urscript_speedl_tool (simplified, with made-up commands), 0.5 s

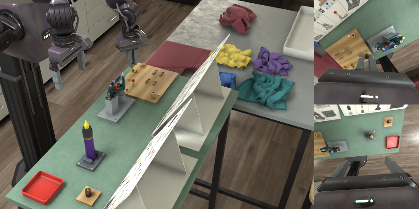R -269 719 1019, 0 100 0, -44 0 -90, 110. L -96 861 1314, 0 100 0, -88 0 -47, 12. Base. Camera 1047, 0 63 77, 100 0 0

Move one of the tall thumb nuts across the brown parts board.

right: speedl(in_tool([0.001, 0.000, 0.000, 0.00, 0.00, 0.00]), a=5)
right: rq_move(0)
left: speedl(in_tool([-0.027, -0.062, 0.188, 0.00, 0.00, 0.41]), a=5)
left: rq_move(241)
set_base([0.000, 0.000, 0.000])
